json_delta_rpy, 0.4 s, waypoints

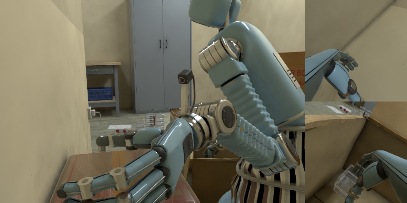R 441 -396 174, 6 26 -96, 63 -76 -16, 74, tips 16 43 127, 25 134 127, 7 133 128, -11 133 122, -28 156 103. L 160 717 667, 85 52 -9, 53 -84 11, 108, tips 16 -23 126, 25 -155 127, 7 -155 127, -11 -156 122, -28 -156 103. Camera -71 910 795, 56 -81 -17, -82 -57 -3

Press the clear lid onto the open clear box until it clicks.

{"right": {"position": {"x": 0.2, "y": -1.9, "z": -41.1}, "rotation": {"roll": -0.4, "pitch": 0.4, "yaw": 0.0}, "grip": 0.70, "thumb": {"thumb_x": -0.2, "thumb_y": -0.4, "thumb_z": 0.1}, "index": {"index_x": 0.1, "index_y": 0.1, "index_z": -0.2}, "middle": {"middle_x": 0.0, "middle_y": -0.3, "middle_z": 0.0}, "ring": {"ring_x": 0.0, "ring_y": -0.3, "ring_z": 0.0}, "little": {"little_x": -0.4, "little_y": 0.8, "little_z": -0.7}}, "left": {"position": {"x": -0.1, "y": 0.0, "z": 0.0}}}
